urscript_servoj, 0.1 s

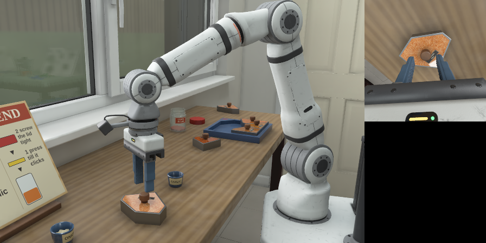R joints -38 15 103 0 62 -11, 441 303 81, 0 0 -100, 76 -66 0, 42. Torso joints 358. Base. Camera 166 983 415, 25 -93 -25, -96 -26 1
servoj([-0.6714, 0.2659, 1.7927, 0.0002, 1.0797, -0.1845])
rq_move(158)
set_torso([0.358])
set_base([0.000, 0.000, 0.0000])

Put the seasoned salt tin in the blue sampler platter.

servoj([-0.6697, 0.2877, 1.8238, 0.0001, 1.0260, -0.1862])
